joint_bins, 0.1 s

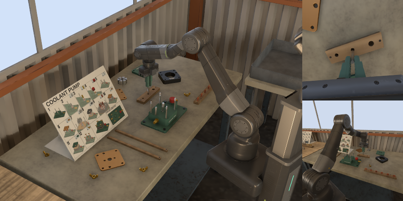R joints -11 51 57 0 72 7, 692 53 85, 0 0 -100, 7 -100 0, 9. Torso joints 444. Base. Camera -678 1226 1169, 63 -55 -55, -65 -76 1

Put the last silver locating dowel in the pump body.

127 119 138 128 127 125 1 128 128 128 128
